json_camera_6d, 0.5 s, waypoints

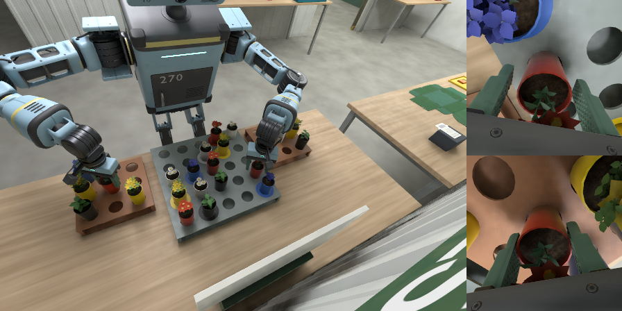R -439 94 737, -10 64 76, -99 -17 2, 50. L 97 51 844, -10 64 76, -99 -17 1, 67. Base. Camera 708, 10 -64 -76
{"right": {"position": [-0.439, 0.094, 0.737], "rotation": [-0.141, 0.749, -0.648, -0.985, -0.171, 0.017], "gripper": 0.050}, "left": {"position": [0.097, 0.051, 0.844], "rotation": [-0.138, 0.750, -0.647, -0.985, -0.172, 0.010], "gripper": 0.067}, "base": [0.000, 0.000, 0.000]}

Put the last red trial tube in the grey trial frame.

{"right": {"position": [-0.420, 0.043, 0.685], "rotation": [-0.137, 0.750, -0.647, -0.986, -0.169, 0.012], "gripper": 0.046}, "left": {"position": [0.117, -0.008, 0.788], "rotation": [-0.137, 0.747, -0.650, -0.986, -0.166, 0.017], "gripper": 0.067}, "base": [0.000, 0.000, 0.000]}
